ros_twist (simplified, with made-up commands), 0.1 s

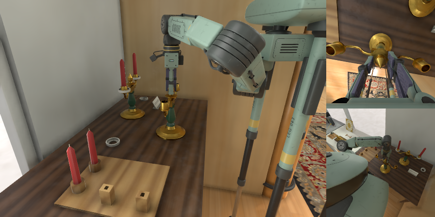R 526 -57 212, 0 0 -100, -4 -100 0, 37. Base. Camera 567 716 440, -1 -92 -38, -100 1 0

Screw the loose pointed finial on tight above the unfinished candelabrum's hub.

twist: {linear: {x: 0.000, y: 0.000, z: 0.000}, angular: {x: 0.01, y: 0.00, z: 2.07}}
gripper: {position: 0.037}
cmd_vel: {linear: {x: 0.000, y: 0.000}, angular: {z: 0.00}}
